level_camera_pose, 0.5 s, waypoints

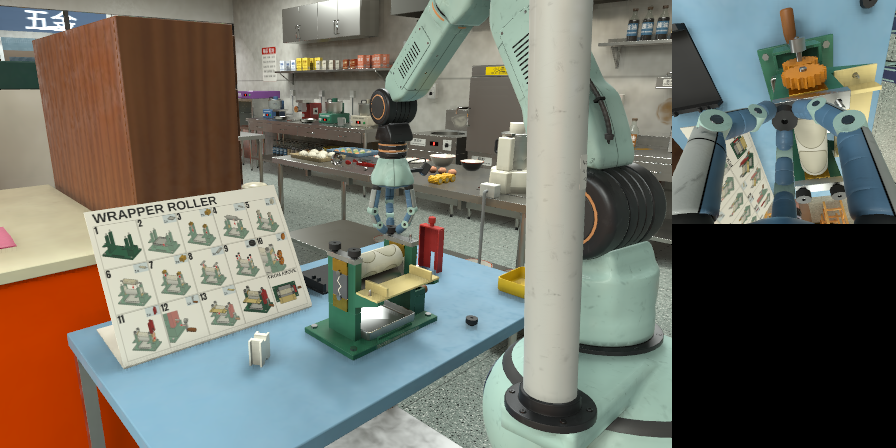R 118 299 1043, 1 100 0, -1 0 -100, 20, tips 0 -17 146, 16 8 147, -16 10 147. Base. Camera 501, 0 27 96, 100 0 0
R530575511501600500499500400020t500500500i500500500m500500500 B500500500

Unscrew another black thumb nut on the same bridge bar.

R529575511501600500528500404033t500493500i506504499m495503500
